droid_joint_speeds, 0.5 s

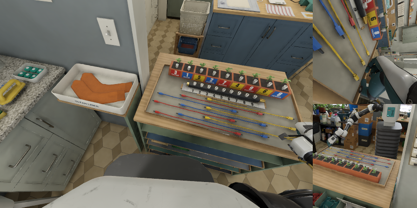R joints -23 62 81 14 -38 28, 315 -702 50, -18 -52 -84, 97 -24 -6, 10, tips 17 29 107, 18 65 108, 7 44 75, -10 41 66, -21 39 60. Torso joints 441. Base. Head 3 57. Camera 60 -3 691, 54 3 -84, 6 -100 0

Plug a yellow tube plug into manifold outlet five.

[0.09, -0.09, -0.10, -0.01, 0.04, -0.12, 0.89, 0.000, 0.000, 0.000, 0.000, 0.000, 0.000, 0.000, 0.000, 0.000, 0.000, 0.000, 0.000, 0.000, 0.000, 0.000, 0.000, 0.000, 0.000, 0.000, 0.00, 0.00]
